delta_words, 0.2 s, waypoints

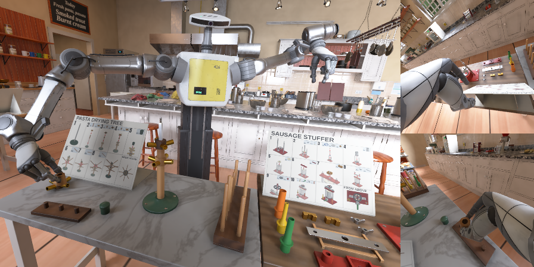R -462 339 570, 58 79 22, 35 0 -94, 10, tips 16 32 134, 16 69 135, 7 48 68, -11 46 61. L 528 -33 867, 0 100 0, -26 0 97, 24, tips 14 -23 134, 17 -78 135, 7 -47 80, -11 -43 71. Base. Camera 471, 2 27 96, 100 -6 0

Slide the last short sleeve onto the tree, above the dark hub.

R right 87 up 71 away 16 tipaway 1 ccw 15 tipright 3 close 10t501519494i503481494m500500500r500500500 L right 0 tipaway 0 open 1t500500500i499499500m500500500r501500499 B500500500
